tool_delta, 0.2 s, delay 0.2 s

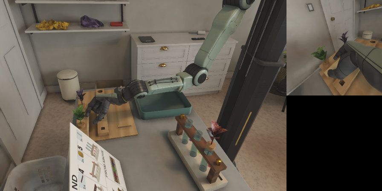R -224 573 655, -54 67 -52, -69 0 72, 29, tips 20 23 149, 19 90 150, 8 52 89, -13 49 80. Base. Camera 671, 2 56 83, 100 -3 0

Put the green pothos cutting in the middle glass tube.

R502509511499500501499t500500500i500499499m500500500r500500500 B500500500
